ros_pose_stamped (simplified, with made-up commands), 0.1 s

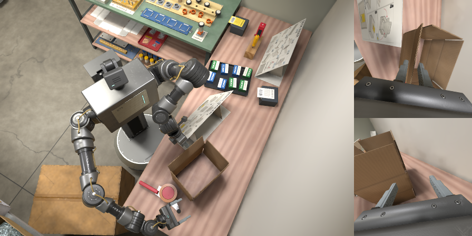R 719 -89 979, 14 91 -38, 99 -15 0, 84. L 468 111 1095, 37 20 -91, 92 3 38, 26. Base. Camera 753 -124 2342, -32 22 -92, 60 80 -2
right_pose: {position: {x: 0.7189, y: -0.0891, z: 0.9794}, orientation: {x: -0.630, y: -0.543, z: -0.421, w: 0.362}}
right_gripper: {position: 0.0837}
left_pose: {position: {x: 0.4676, y: 0.1110, z: 1.0951}, orientation: {x: 0.667, y: 0.713, z: 0.204, w: 0.071}}
left_gripper: {position: 0.0259}
base: {forward: 0.0000, left: 0.0000, turn_left: 0.000}

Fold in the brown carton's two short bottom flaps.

right_pose: {position: {x: 0.7201, y: -0.0900, z: 0.9798}, orientation: {x: -0.631, y: -0.542, z: -0.421, w: 0.362}}
left_pose: {position: {x: 0.4681, y: 0.1109, z: 1.0965}, orientation: {x: 0.667, y: 0.713, z: 0.203, w: 0.069}}
base: {forward: 0.0001, left: 0.0000, turn_left: 0.000}
